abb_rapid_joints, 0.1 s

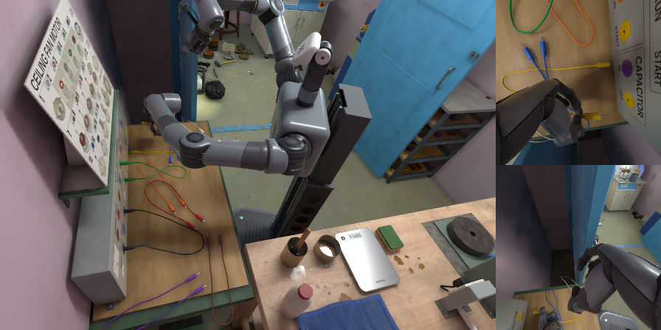R joints 135 74 -100 100 -82 104 -29, 513 -181 414, 49 19 -85, -9 -96 -26, 18, tips 18 22 108, 26 71 109, 6 44 75, -13 40 67. L joints 85 29 -83 69 -98 59 20, 647 -95 91, 69 -53 -49, 34 -36 87, 0, tips 16 -36 108, 24 -49 109, 6 -45 63, -14 -43 56. Torso joints 646. Base. Camera 258 825 951, -5 -67 -74, -98 -9 16
T_ROB_R: MoveAbsJ [134.6,74.0,-100.1,100.0,-82.1,104.2,-28.6], vmax, fine, tool0;
T_ROB_R: g_MoveTo 18.2;
T_ROB_R: Set_thumb [17.6,22.5,107.7];
T_ROB_R: Set_index [26.1,70.6,109.0];
T_ROB_R: Set_middle [5.6,43.8,75.4];
T_ROB_R: Set_ring [-13.1,40.5,66.9];
T_ROB_L: MoveAbsJ [85.2,28.9,-82.6,68.8,-98.3,58.6,19.5], vmax, fine, tool0;
T_ROB_L: g_MoveTo 0.0;
T_ROB_L: Set_thumb [15.6,-35.8,107.8];
T_ROB_L: Set_index [24.1,-49.4,108.6];
T_ROB_L: Set_middle [5.6,-44.7,63.4];
T_ROB_L: Set_ring [-13.6,-43.3,56.5];
Set_torso [645.7];
Set_base [0.0,0.0,0.0];

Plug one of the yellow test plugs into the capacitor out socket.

T_ROB_R: MoveAbsJ [134.6,74.0,-100.1,100.1,-82.2,104.2,-28.6], vmax, fine, tool0;
T_ROB_R: g_MoveTo 18.5;
T_ROB_R: Set_thumb [17.7,22.7,107.9];
T_ROB_R: Set_index [26.2,70.9,108.9];
T_ROB_R: Set_middle [5.6,43.7,74.8];
T_ROB_R: Set_ring [-13.2,40.7,66.9];
T_ROB_L: MoveAbsJ [80.9,29.7,-82.0,68.0,-101.7,49.0,25.3], vmax, fine, tool0;
T_ROB_L: Set_thumb [18.6,-42.8,104.8];
T_ROB_L: Set_index [24.1,-43.3,104.6];
T_ROB_L: Set_middle [5.6,-44.8,63.3];
T_ROB_L: Set_ring [-13.5,-43.3,56.4];
